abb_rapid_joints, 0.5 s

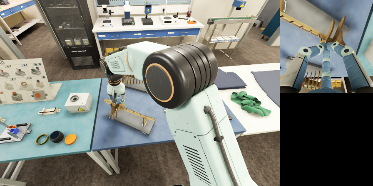R joints -27 31 82 -5 60 -27, 496 257 134, 1 -1 -100, 56 83 0, 0, tips 0 -6 147, 6 4 148, -7 4 147. Torso joints 276. Base. Camera 52 199 662, 68 -10 -73, -14 -99 0
MoveAbsJ [-27.4,31.5,81.8,-4.6,59.8,-26.5], vmax, fine, tool0;
g_MoveTo 0.0;
Set_thumb [0.0,-6.4,147.3];
Set_index [6.2,4.1,147.6];
Set_middle [-7.1,4.0,146.9];
Set_torso [276.5];
Set_base [0.0,0.0,0.0];

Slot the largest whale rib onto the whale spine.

MoveAbsJ [-27.5,32.3,82.3,-4.7,58.4,-26.3], vmax, fine, tool0;
g_MoveTo 47.4;
Set_thumb [0.0,25.6,122.8];
Set_index [-31.4,-17.5,109.5];
Set_middle [29.6,-16.7,110.7];
Set_base [-0.2,0.0,0.0];
